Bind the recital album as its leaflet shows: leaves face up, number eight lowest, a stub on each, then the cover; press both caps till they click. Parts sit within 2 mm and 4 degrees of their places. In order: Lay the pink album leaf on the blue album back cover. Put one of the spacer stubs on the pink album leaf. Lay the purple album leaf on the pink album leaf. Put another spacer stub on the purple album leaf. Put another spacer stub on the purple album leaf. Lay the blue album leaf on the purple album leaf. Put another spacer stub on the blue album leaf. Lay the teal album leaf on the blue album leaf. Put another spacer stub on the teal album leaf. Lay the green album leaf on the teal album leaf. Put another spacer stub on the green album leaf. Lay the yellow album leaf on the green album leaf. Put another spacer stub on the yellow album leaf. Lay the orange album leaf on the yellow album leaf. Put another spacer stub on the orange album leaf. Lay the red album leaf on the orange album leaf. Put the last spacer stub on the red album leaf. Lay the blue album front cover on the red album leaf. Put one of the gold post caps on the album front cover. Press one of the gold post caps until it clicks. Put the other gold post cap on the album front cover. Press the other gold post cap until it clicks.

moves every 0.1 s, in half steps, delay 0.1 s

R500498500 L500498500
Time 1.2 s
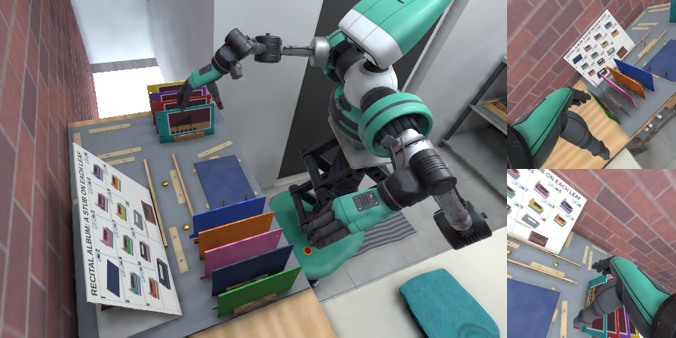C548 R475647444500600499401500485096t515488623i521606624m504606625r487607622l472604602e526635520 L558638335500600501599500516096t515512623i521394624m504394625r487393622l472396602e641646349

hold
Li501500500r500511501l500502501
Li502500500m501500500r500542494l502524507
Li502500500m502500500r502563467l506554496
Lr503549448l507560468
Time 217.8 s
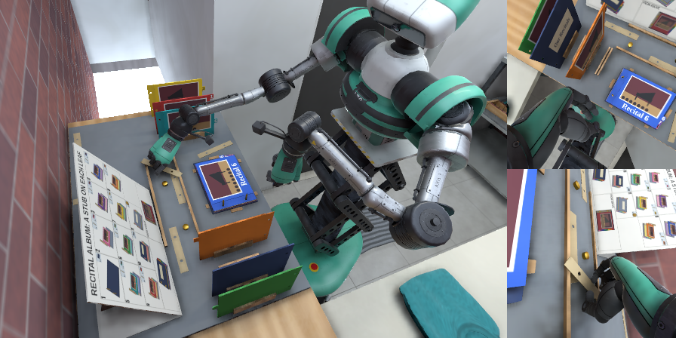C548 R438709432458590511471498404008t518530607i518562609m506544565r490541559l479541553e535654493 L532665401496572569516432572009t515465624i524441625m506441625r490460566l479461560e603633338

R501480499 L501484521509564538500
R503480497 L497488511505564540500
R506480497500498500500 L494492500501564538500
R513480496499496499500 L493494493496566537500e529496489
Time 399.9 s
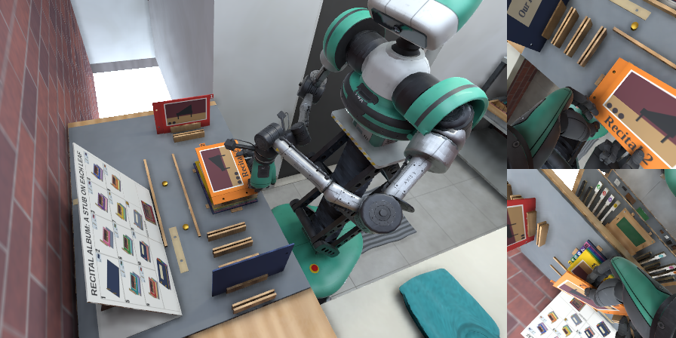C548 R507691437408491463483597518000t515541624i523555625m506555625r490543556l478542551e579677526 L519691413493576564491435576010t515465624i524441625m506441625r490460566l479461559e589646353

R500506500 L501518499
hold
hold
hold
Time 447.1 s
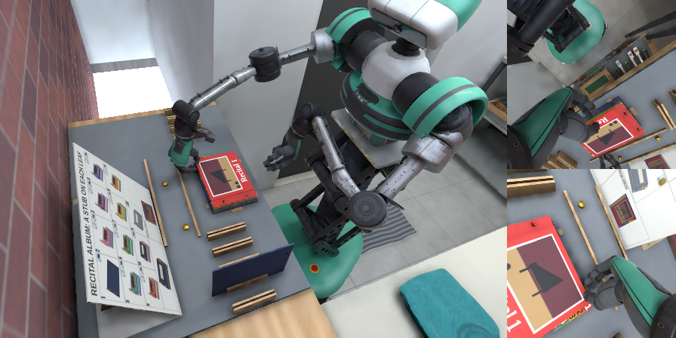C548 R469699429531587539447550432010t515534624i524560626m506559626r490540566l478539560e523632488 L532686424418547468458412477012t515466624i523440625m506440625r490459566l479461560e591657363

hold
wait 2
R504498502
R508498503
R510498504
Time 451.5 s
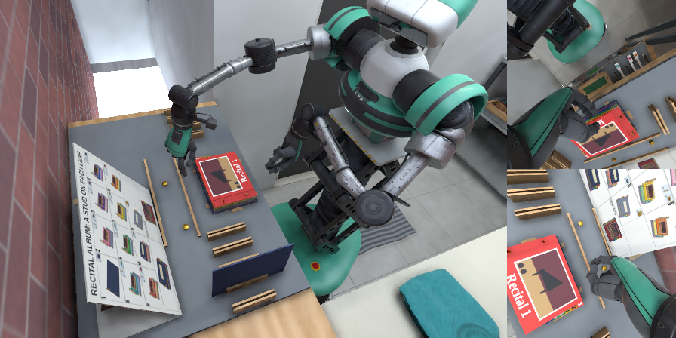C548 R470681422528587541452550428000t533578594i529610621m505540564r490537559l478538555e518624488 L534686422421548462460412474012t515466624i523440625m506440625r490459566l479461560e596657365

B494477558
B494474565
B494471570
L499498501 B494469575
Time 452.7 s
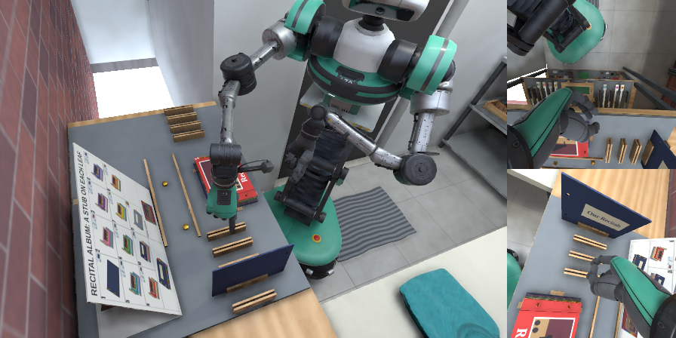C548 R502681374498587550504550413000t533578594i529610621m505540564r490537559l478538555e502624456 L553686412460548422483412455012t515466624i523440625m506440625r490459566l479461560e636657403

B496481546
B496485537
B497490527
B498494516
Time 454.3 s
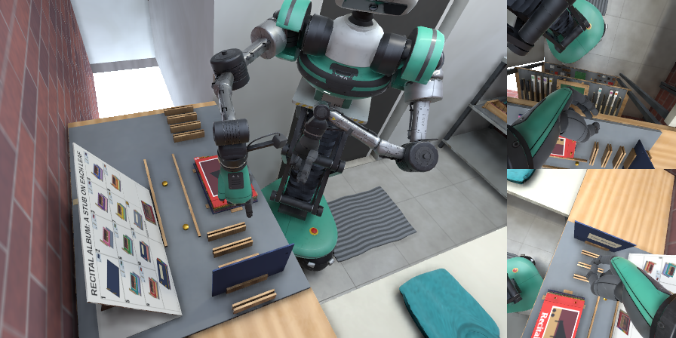C548 R506655374507584554513553416000t533578594i529610621m505540564r490537559l478538555e495616449 L558686412471548417490412453012t515466624i523440625m506440625r490459566l479461560e643657417

R411430566495518483500
R401450570490516484500
R397466571488516487500
R391478571485516487500
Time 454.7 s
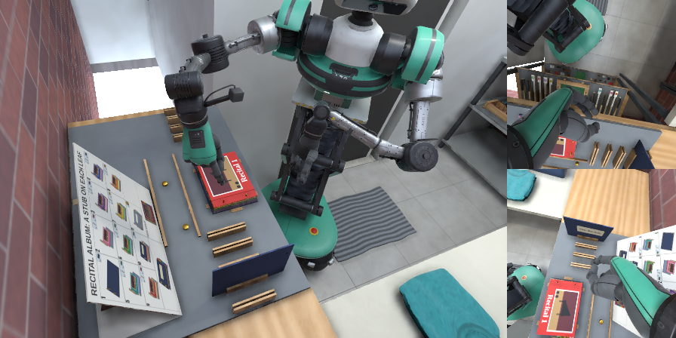C548 R487642388524585547508546412000t533578594i529610621m505540564r490537559l478538555e480614463 L558686412471548417490412453012t515466624i523440625m506440625r490459566l479461560e643657417

R390486570483516488500
R391496568483516491500e461502590
R390504567483516494500e471502588
R388512565480516497500
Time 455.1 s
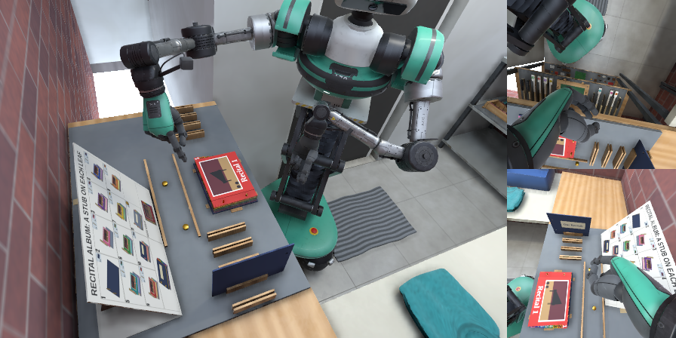C548 R463640402535588532500534406000t533578594i529610621m505540564r490537559l478538555e469615483 L558686412471548417490412453012t515466624i523440625m506440625r490459566l479461560e643657417

R390518561479516498500
R390526558480518500500
R390532556480518502500
R393540550480518505500
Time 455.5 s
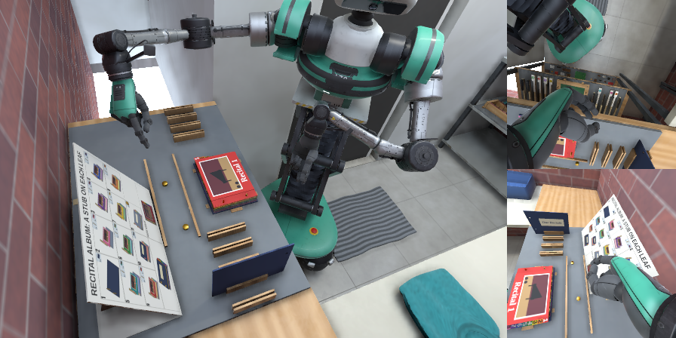C548 R439645415539591513488519403000t533578594i529610621m505540564r490537559l478538555e466616498 L558686412471548417490412453012t515466624i523440625m506440625r490459566l479461560e643657417

R394546546481518507500
R397556537483518511500
R402566525484520515500
R414580508490520521500
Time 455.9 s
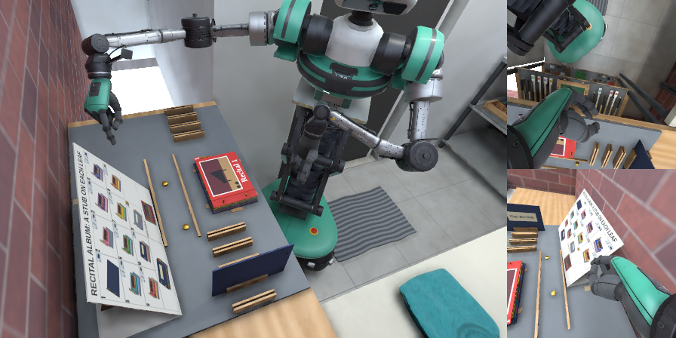C548 R416657423534594495474504404000t533578594i529610621m505540564r490537559l478538555e465618504 L558686412471548417490412453012t515466624i523440625m506440625r490459566l479461560e643657417

R428594491495522527500
R455604468501520530500e507530485
R480606450508518531500
R503604439512516530500
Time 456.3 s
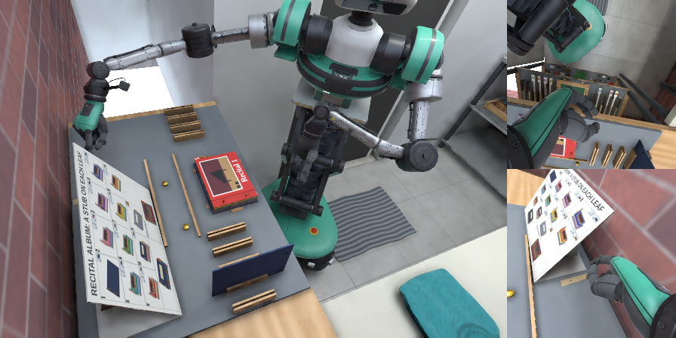C548 R402678420515598489460496409000t533578594i529610621m505540564r490537559l478538555e467624501 L558686412471548417490412453012t515466624i523440625m506440625r490459566l479461560e643657417

R520600437512512524500
R522582454508506517500
R516558473504502510500
R509530489
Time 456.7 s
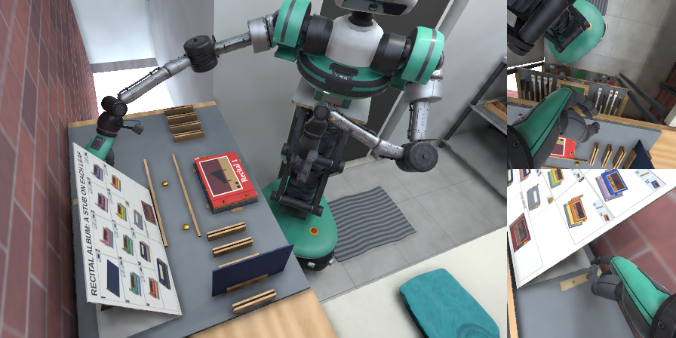C548 R403698410499600496454496411000t533578594i529610621m505540564r490537559l478538555e470631493 L558686412471548417490412453012t515466624i523440625m506440625r490459566l479461560e642657417

hold
R503498500
hold
hold
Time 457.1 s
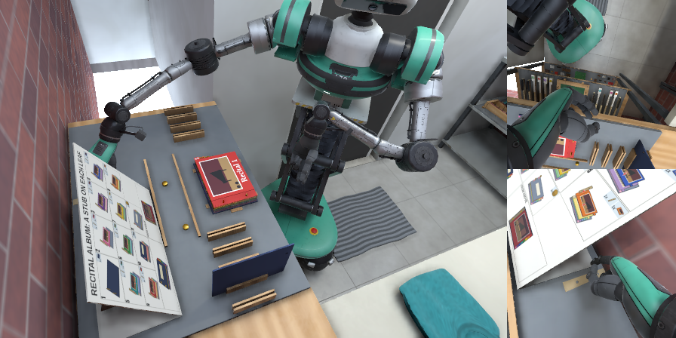C548 R404701409498600496454496411000t533578594i529610621m505540564r490537559l478538555e471632491 L558686412471548417490412453012t515466624i523440625m506440625r490459566l479461560e642657417

hold
hold
hold
R503496497
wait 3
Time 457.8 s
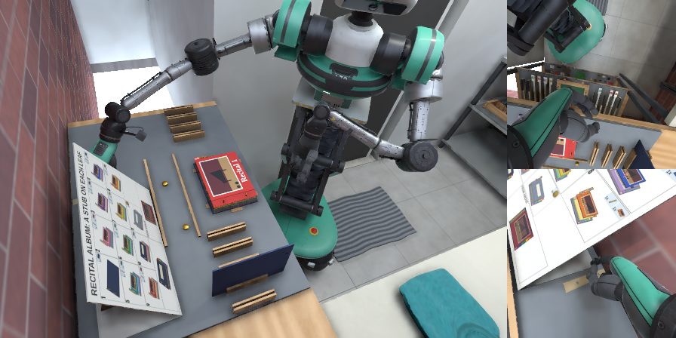C548 R404700408498600497454496411000t533578594i529610621m505540564r490537559l478538555e471632491 L558686412471548417490412453012t515466624i523440625m506440625r490459566l479461560e642657417

R500520506
R498540507
R500542506
R500528503
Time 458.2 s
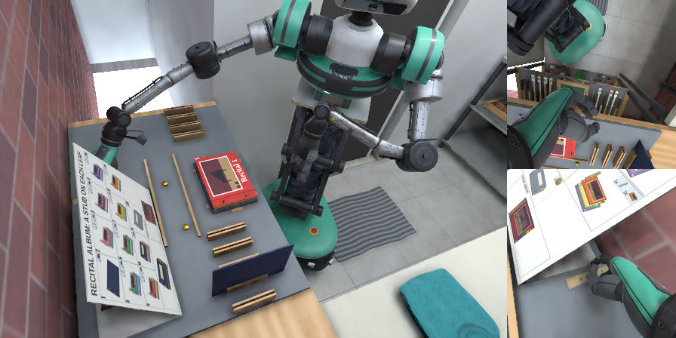C548 R404706409498600497454496411000t533578594i529610621m505540564r490537559l478538555e472634489 L558686412471548417490412453012t515466624i523440625m506440625r490459566l479461560e642657417

R499512501
R501502499
R503500500
hold
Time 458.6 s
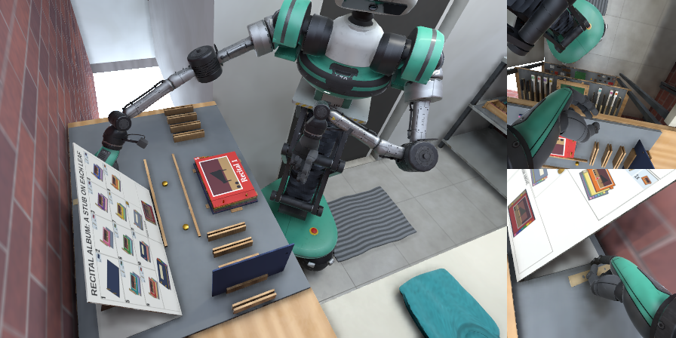C548 R404709409498600496454496411000t533578594i529610621m505540564r490537559l478538555e473636487 L558686412471548417490412453012t515466624i523440625m506440625r490459566l479461560e642657417

hold
hold
hold
R500500503i500499500
R495500515
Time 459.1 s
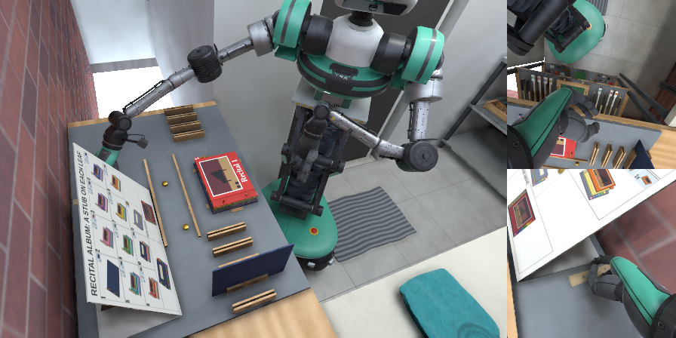C548 R404709409498600496454495411000t533578594i529610621m505540564r490537559l478538555e473636487 L558686412471548417490412453012t515466624i523440625m506440625r490459566l479461560e642657417

R491500531i499499500
R486498541i499498501
R486496541
R486498541
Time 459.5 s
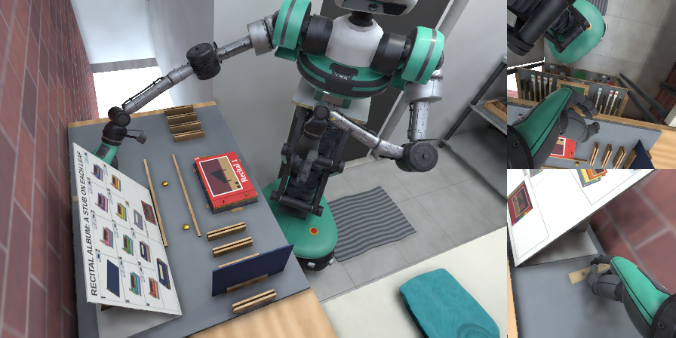C548 R401710416498600496454496411000t533578594i529610621m505540564r490537559l478538555e472636491 L558686412471548417490412453012t515466624i523440625m506440625r490459566l479461560e642657417

R485498539
R486498538
R485500539
R485500539
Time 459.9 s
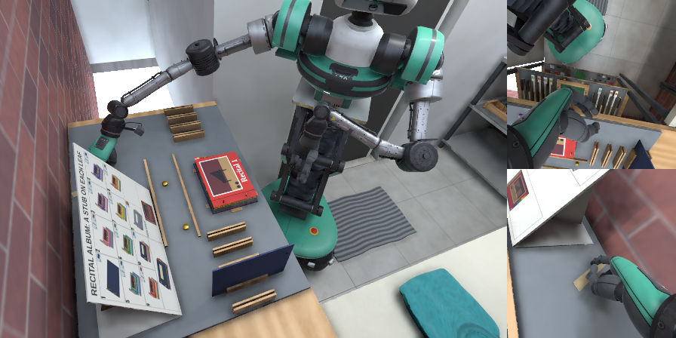C548 R398709424498600496454496411000t533578594i529610621m505540564r490537559l478538555e471636497 L558686412471548417490412453012t515466624i523440625m506440625r490459566l479461560e643657417

R485500539
R486500541
R488500539
R485500539
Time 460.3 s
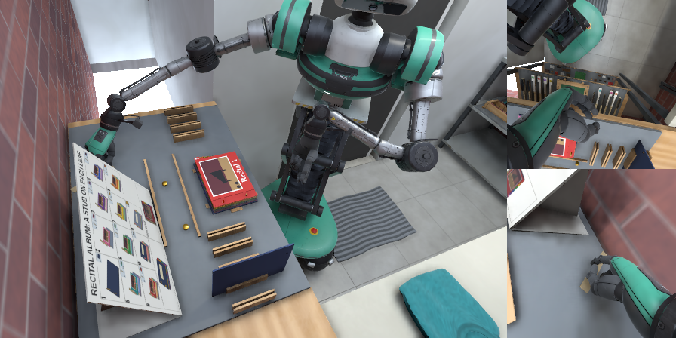C548 R394710433498600496454496411000t533578594i529611621m505540564r490537559l478538555e470636501 L558686412471548417490412453012t515466624i523440625m506440625r490459566l479461560e643657417

R485500539
R486500538
R485500539i499497501
R486500538
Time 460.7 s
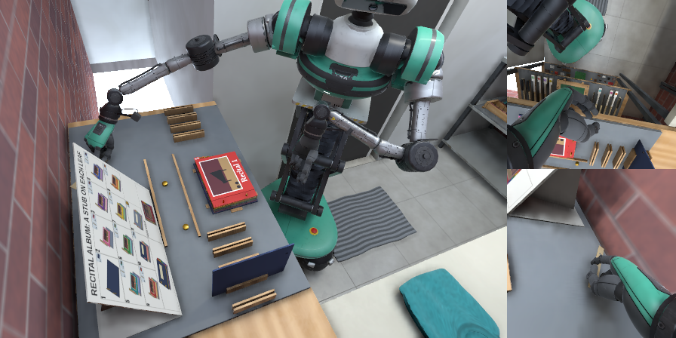C548 R391710441498600496454496411000t533578594i529611621m505540564r490537559l478538555e470635503 L558686412471548417490412453012t515466624i523440625m506440625r490459566l479461560e642657417

R489500535
R494500522i499497501
hold
Ri499496502
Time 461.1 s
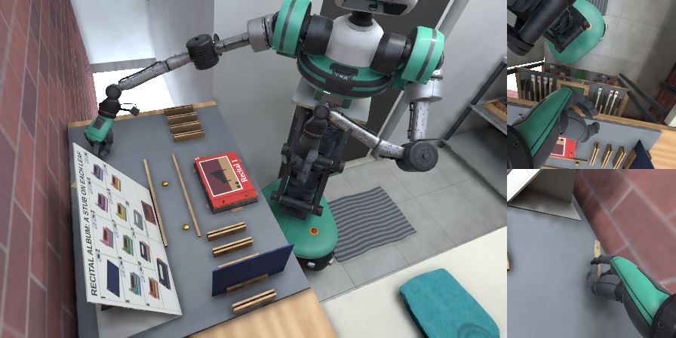C548 R388710447498600496454495411000t533578594i529611621m505540564r490537559l478538555e470635505 L558686412471548417490412453012t515466624i523440625m506440625r490459566l479461560e642657417

hold
hold
R501470499
R502440496
R504428496i500500499
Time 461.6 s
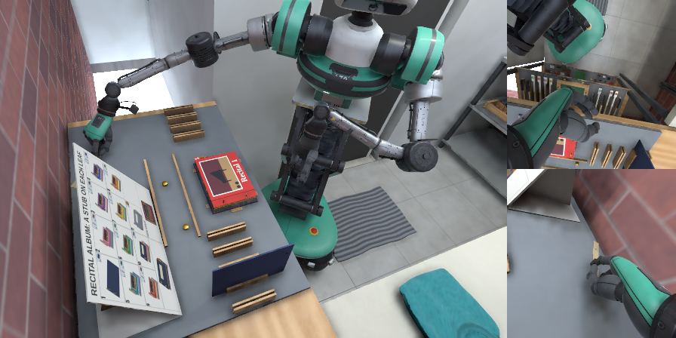C548 R388706447498600496454496411000t533578594i528607623m505540564r490537559l478538555e469634506 L558686412471548417490412453012t515466624i523440625m506440625r490459566l479461560e642657417

R507436496i501502499
R504460496i501503499
R501484499
hold
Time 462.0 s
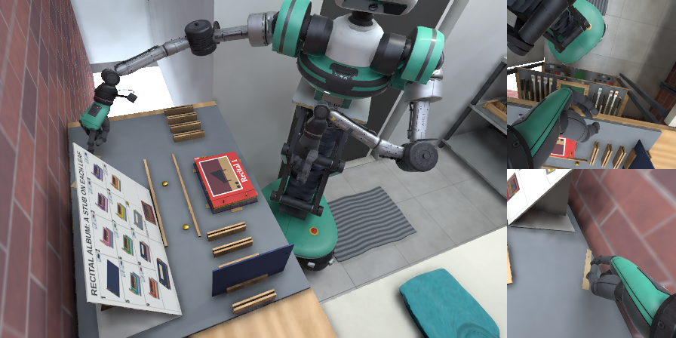C548 R389695446498600497454496411000t533578594i529610622m505540564r490537559l478538555e467627513 L558686412471548417490412453012t515466624i523440625m506440625r490459566l479461560e642657417

hold
hold
hold
R501498499t500498503i499500500
Rt498485516i495499501m500501502
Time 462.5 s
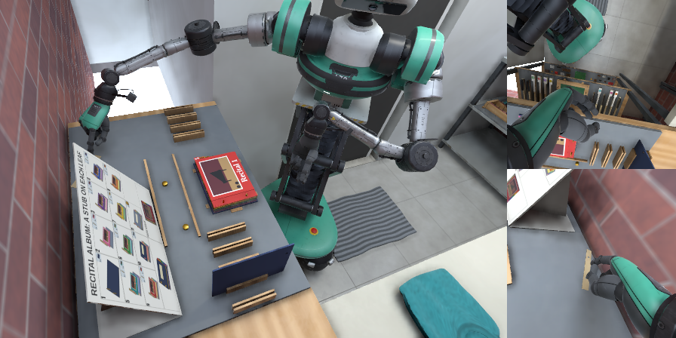C548 R389695446498600497454496411000t533578594i529610621m505540564r490537559l478538555e467627513 L558686412471548417490412453012t515466624i523440625m506440625r490459566l479461560e642657417

Rt493456530i491497502m501501505r500501501l500500501
Rt487430527i490496502m501502507r500501503l501501503
Rt487435513i493496501m501501506r500502506
Rt489453499i495498500m500502505l501500502
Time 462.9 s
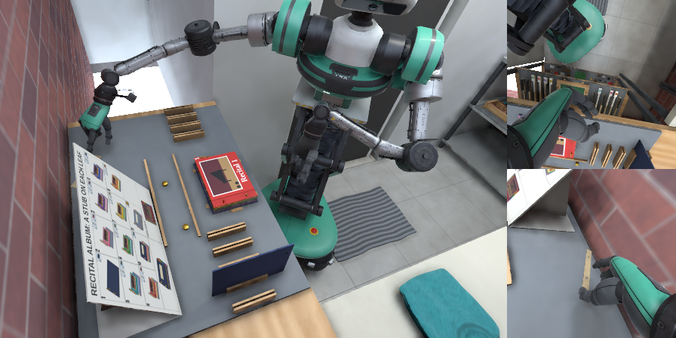C548 R389695446498600497454496411037t524523627i519607623m506541570r490538561l478538557e467627513 L558686412471548417490412453012t515466624i523440625m506440625r490459566l479461560e642657417

Rt493476496l500500502
Rt497489497i499500500
Rm500501501r500501501
Rl501501501
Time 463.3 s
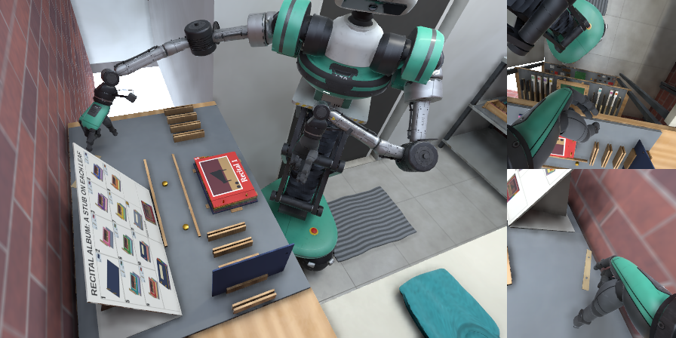C548 R389695446498600497454496411071t515488623i515606623m506543574r490540565l478538559e467627513 L558686412471548417490412453012t515466624i523440625m506440625r490459566l479461560e642657417

hold
hold
hold
hold
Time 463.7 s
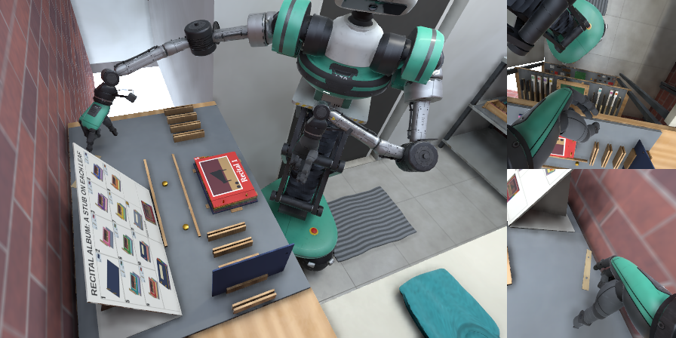C548 R389695446498600497454496411071t515488623i515605623m506544574r490540566l479539560e467627513 L558686412471548417490412453012t515466624i523440625m506440625r490459566l479461560e642657417

hold
hold
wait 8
R500478492504506499500 L492492494501504501500
R503458480507514499500 L482486490503510500500
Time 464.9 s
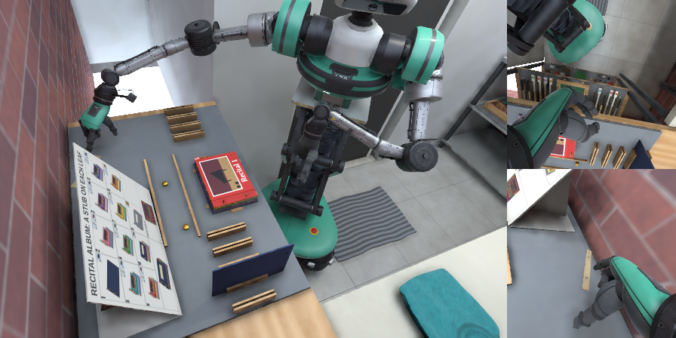C548 R389695446498600497454496411072t515488623i515605623m506544574r490540566l479539560e467627513 L558686412471548417490412453012t515466624i523440625m506440625r490459566l479461560e642657417

R504440466508522500500 L471478484504516499500
R505432453508530503500 L464472479504522499500
R507438446500536506500 L455468474506526497500
R510452446493538507500 L450464471506530494500
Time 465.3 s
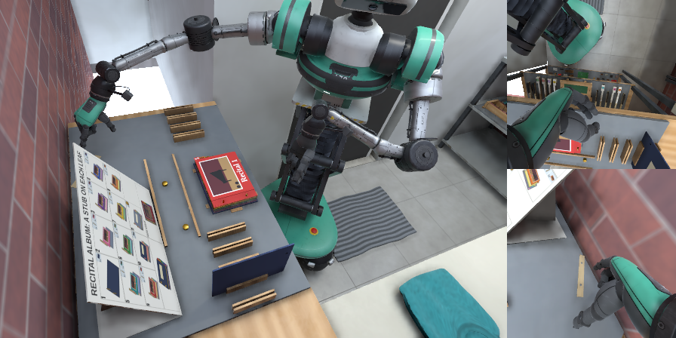C548 R390684439498600503440501420072t515488623i515605623m506544574r490540566l479539560e466623513 L552683409462550422484413452012t515466624i523440625m506440625r490459566l479461560e640654415

R512468452486542503500 L448462469503534494500
R515478461482546498500 L450464471500536497500
R520488475480550488500 L457470475496530501500
R523494486479552481500 L465476481494524506500
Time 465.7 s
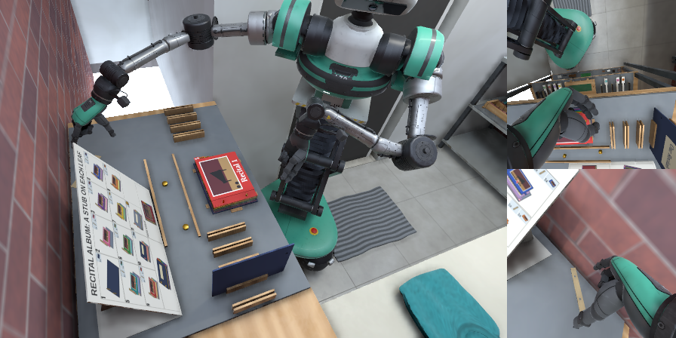C548 R392677428496600494418493443072t515488623i515605623m506544574r490540566l479539560e466621512 L540675403446553434470415456012t515466624i523440625m506440625r490459566l479461560e634647410

R520498495483542480500 L473482487496516507500
R514500500489530483500 L483486491496510507500
R508498500493516490500 L490492496
R504498502
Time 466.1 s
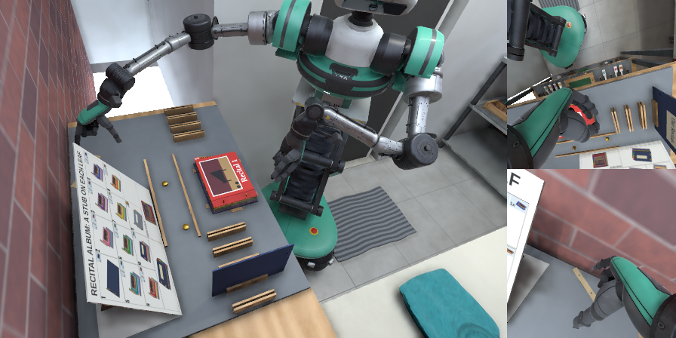C548 R397676426506598482404500471072t515488623i515605623m506544574r490540566l479539560e466622512 L533671400436548440468413463012t515466624i523440625m506440625r490459566l479461560e632645409

hold
hold
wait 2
R500500500 L500500500
R500514500e502522496 L500514500e506506492
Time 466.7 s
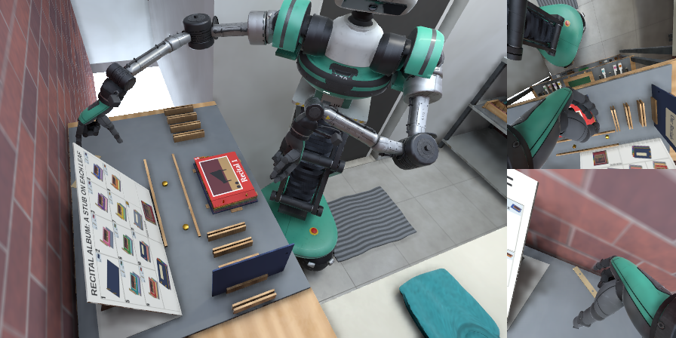C548 R397676426507598481404501473072t515488623i515605623m506544574r490540566l479539560e466621513 L533671399436548440469412464012t515466624i523440625m506440625r490459566l479461560e632645409

R500532500501500499500e502548496 L500532500501502501500e507512482
R501544499e502564496 L501542499e505524479
R500540497e501564499 L500538500500500500500e500526480
R499528499e501556501 L500526500e499520482
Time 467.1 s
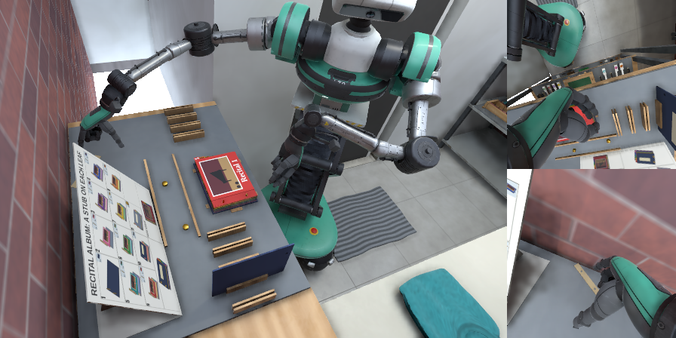C548 R397683426507598481404502473072t515488623i515605623m506544574r490540566l479539560e466630512 L533678399435548441469412464012t515466624i523440625m506440625r490459566l479461560e633647406

Re503540500 Le500504486
R501494501499500501500
hold
hold
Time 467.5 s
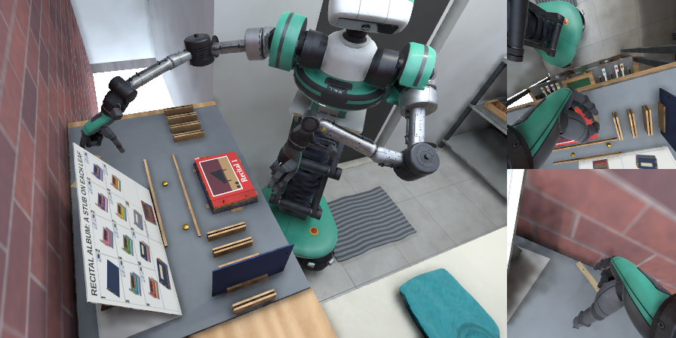C548 R397686426507598481404501473072t515488623i515605623m506544574r490540566l479539560e466637512 L533681399435548441469412464012t515466624i523440625m506440625r490459566l479461560e633648403

hold
hold
hold
R500500500t500502501i500498501
